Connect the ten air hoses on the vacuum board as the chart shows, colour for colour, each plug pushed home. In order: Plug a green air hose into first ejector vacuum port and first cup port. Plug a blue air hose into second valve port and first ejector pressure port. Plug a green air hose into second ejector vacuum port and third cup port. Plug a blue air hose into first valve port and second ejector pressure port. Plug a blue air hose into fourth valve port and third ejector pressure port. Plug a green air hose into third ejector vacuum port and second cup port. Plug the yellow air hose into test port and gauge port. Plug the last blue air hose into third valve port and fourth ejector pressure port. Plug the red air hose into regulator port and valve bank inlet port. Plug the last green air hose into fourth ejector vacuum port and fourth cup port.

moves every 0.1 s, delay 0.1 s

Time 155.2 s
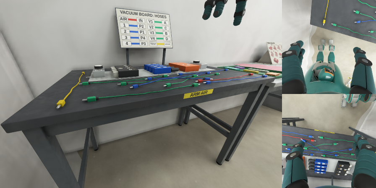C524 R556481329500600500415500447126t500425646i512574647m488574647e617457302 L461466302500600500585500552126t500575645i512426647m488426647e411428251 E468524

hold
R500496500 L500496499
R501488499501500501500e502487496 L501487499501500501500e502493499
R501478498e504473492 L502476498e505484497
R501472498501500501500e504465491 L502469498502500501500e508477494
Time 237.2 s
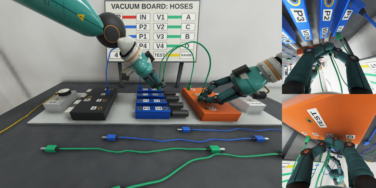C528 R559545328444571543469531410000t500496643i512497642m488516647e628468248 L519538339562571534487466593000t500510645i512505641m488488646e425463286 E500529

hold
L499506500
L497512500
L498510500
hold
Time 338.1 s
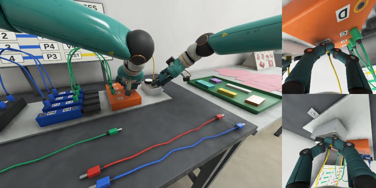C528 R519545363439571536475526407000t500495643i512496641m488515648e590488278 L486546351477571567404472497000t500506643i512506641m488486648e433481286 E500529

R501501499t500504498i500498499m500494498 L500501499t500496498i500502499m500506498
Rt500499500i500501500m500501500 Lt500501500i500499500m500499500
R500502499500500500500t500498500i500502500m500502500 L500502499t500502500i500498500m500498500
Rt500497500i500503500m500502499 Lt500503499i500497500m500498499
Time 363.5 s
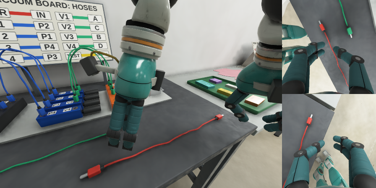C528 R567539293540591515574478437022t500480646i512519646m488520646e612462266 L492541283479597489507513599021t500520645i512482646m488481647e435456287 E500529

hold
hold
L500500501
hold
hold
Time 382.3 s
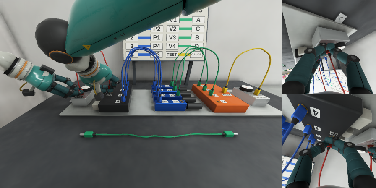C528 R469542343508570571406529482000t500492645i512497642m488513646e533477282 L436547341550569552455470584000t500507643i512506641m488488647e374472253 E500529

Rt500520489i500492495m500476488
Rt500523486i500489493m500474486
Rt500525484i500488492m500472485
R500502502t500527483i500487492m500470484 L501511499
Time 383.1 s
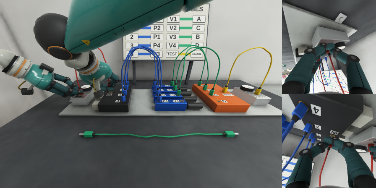C528 R469540343508570571406529482000t500493644i512495641m488513646e533475282 L436546340549571551455471584000t500507643i512506641m488487647e374471252 E500529

R501499504t500515492i500496498m500478489 L501498499500500500500
R500501501t500509496i500501501m500482493 L501499500
R500504499
R500507499m500483493 Lm500530484
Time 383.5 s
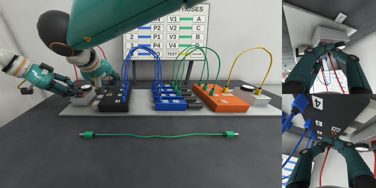C528 R469540344508570571406529482000t500492645i512497642m488513647e533475282 L436546340549571551455471584000t500507643i512506641m488487647e374471253 E500529

R500508499
R500508499
R501506499
hold
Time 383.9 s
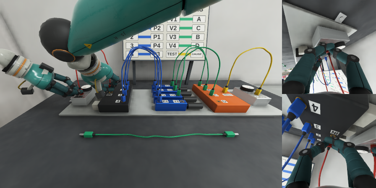C528 R469542344508570571406529482000t500492645i512497642m488513647e533476282 L436546340549571551455471584000t500507643i512506641m488487647e374471253 E500529

hold
R501502500
R501503500
R501507500 L500500499
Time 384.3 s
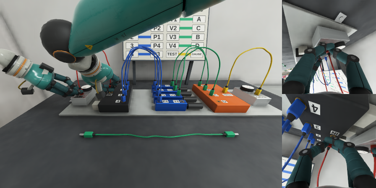C528 R469542344508570571406529482000t500492645i512497642m488513647e533477282 L436547340549571551455471584000t500507643i512506641m488487647e374471253 E500529

R501512500t500513494i500498499m500482492 L500501499t500474483
R501516500t500516491i500495497m500480490
R501517500t500520490i500493496m500477489
R502516500t500522488i500491495m500475488
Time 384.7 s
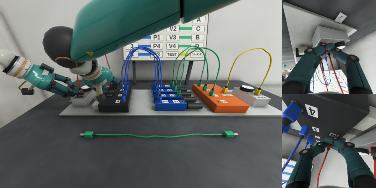C528 R469545345507570571406529482000t500492644i512496642m488513646e532479281 L436547340549571551455471584000t500507643i512506641m488487647e374471253 E500529

Rt500525485i500489493m500473486
Rt500529480i500488492m500473487
hold
hold
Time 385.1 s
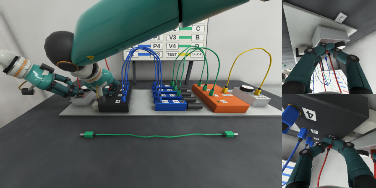C528 R469546345507570571406529482000t500493644i512495641m488513646e532480281 L436547340549570551455471584000t500507643i512506641m488487647e374471253 E500529

R502509500t500528482
R502504500
R502500500
R502499500
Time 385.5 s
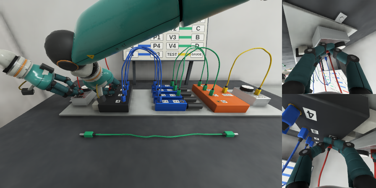C528 R469545344507570571406528481000t500494643i512495641m488514646e532479281 L436547340549570551455471584000t500507643i512506641m488487647e374471253 E500529

R502499500 Lt500476485i500511493m500529485
Lt500481490i500507496m500525488
R501499500 Lt500487494i500503498m500520491
Lt500490496i500501500m500517493
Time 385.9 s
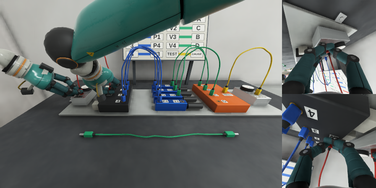C528 R469545344507570571406528481000t500494643i512495641m488515647e532479281 L436546340549571551455471584000t500508644i512505642m488487647e374471253 E500529

hold
Rt500526482m500470485 Lt500489495
hold
hold
L501502499
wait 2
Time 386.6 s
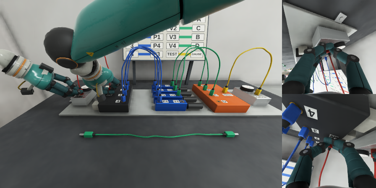C528 R469545344507570571406529481000t500494643i512495641m488515647e532479281 L436547340549571551455471584000t500508644i512504643m488487647e374471252 E500529

R501500500t500514493i500494497m500484494 Lt500494497i500501499m500509497
R501501500t500501500i500499500m500499500 Lt500499500i500500501m500500501
Rt500499500i500501500m500501500 Lt500501500i500498500m500498500
Rt500498500i500502500m500502500 Lt500503500i500497500m500497499
Rt500497499i500504500m500503500 Lt500504500i500495500m500496499
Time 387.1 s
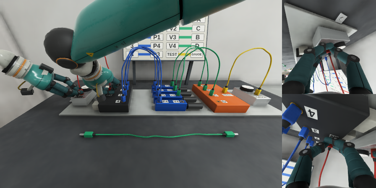C528 R469545345508570571406529482000t500492644i512497641m488517647e532479281 L436547340549571551455471584000t500510645i512503642m488485648e374471253 E500529

R501499499t500492500i500514502m500507499 L500499499t500508500i500485502m500493499
R499492492t500491501i500518504 L496492494t500507500i500482503m500495499
R497484484t500492502i500517505m500505499 L490484488t500506501i500482504m500499500
R496478478t500495501i500511503m500500499e503481503 L485478484i500489502m500501500
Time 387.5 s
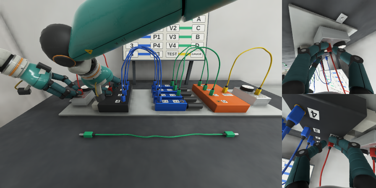C528 R469542341508570571406529482017t500483645i512512645m488524646e533477282 L434544337549571551455471584018t500518645i512486645m488480647e372468249 E500529

R496476476499499500500i500506502m500496500e505481503 L486477482i500495501
R499474471497496500500t500498500m500495500e514489505 L494478481497501502500
R503473466495493500500 L504481482494503505500
R508476465493489500500i500501500e527480508 L518488485490504509500
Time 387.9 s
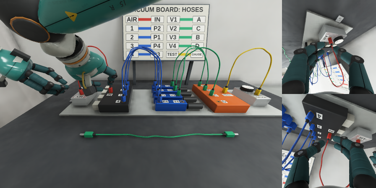C528 R468531329503573568407528475021t500480645i512518646m488520646e539470284 L432534329548574547457472586022t500520646i512481646m488481647e368461243 E500529

R511479465491486500500i500501500e531477507 L529496489488504511500
R513482466490485500500e533481505 L535500492487504512500
R513483467490485500500 L535500492487505512500
R513483467489485499500 L535501492487505513500
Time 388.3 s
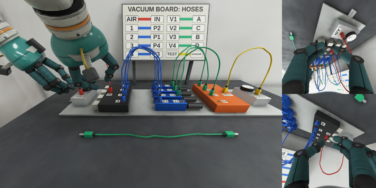C528 R472524315491580559414523456022t500480645i512519646m488519646e549463286 L443533325538587532466481592022t500520646i512481646m488481647e373458250 E500529

R513484468489484498500 L535502492488505513500e532494537
R513486472490484497500 L533501492490504511500e533493533
R514489476490484497500 L529501492491504509500
R515491483490484497500 L523502492494505507500
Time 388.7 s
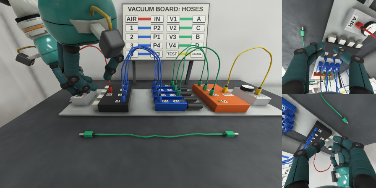C528 R479517301482589541429517432022t500480645i512519646m488519646e563457286 L458534320522597513476492597022t500520646i512481646m488481647e389455268 E500529

R516497489490484496500 L518503491496505505500
R516500495491485495500 L514503491498504502500
R517502498491485495500 L511503490500504501500
R517503500491485495500 L509503490500504500500
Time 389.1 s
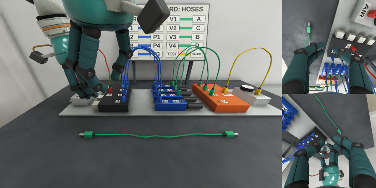C528 R486517297481595524448511415022t500480645i512519646m488519646e572457285 L464536316518598509483494598022t500520646i512481646m488481647e394456272 E500529

R518503500492484494500 L509503490500505500500
R518504500492484494500 L508503490500505500500
R520504500492485493500 L508503490500505501500
R523505499493485492500e508498498 L507503489499506502500
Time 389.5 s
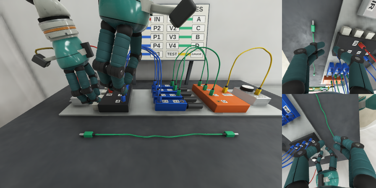C528 R494519297486599508469503405022t500480645i512519646m488519646e577458284 L468537312518598508490494599022t500520646i512481646m488481647e395456273 E500529

R527506497494485492500 L505503488498508503500
R533508496494485492500 L502504485497510505500
R538509495494485491500 L501504484497511507500
R540509495495485490500 L501503484497511508500
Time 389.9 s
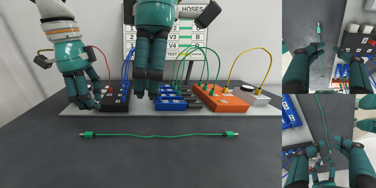C528 R506521295496600497489497401022t500480645i512519646m488519646e581458283 L469538306513599503502497600022t500520646i512481646m488481647e397456274 E500529

R540510494495485490500 L501503484496512508500
R540510493495485490500 L501503483496512508500
R540510493496485490500 L500503483497512509500
R540510493497485489500 L500504483498512509500
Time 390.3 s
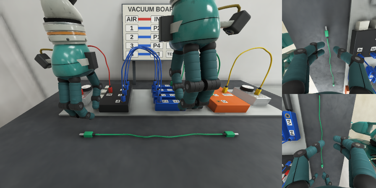C528 R526526292514599491513489401022t500480645i512519646m488519646e590459280 L469539298499600496522504598022t500520646i512481646m488481647e403455277 E500529

R540510493498485489500 L501504483499512509500
R540510493498485489500 L501504483499512509500e517495507
R540510493499485489500 L501504482499512509500
R540510493499485489500 L501503482499512509500
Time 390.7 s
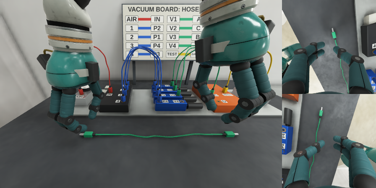C528 R542529289530595492530483406022t500480645i512519646m488519646e595459277 L468541292487599496536508593022t500520646i512481646m488481647e408454279 E500529

R537510493500486489500 L501503483499511509500
R523506495500492493500 L500502490500507505500
R508502498
hold
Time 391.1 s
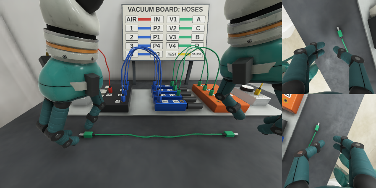C528 R554532287542591497542478412022t500480645i512519646m488519646e600459274 L468542286477597499547513587022t500520646i512481646m488481647e414453282 E500529

hold
hold
L501500500
hold
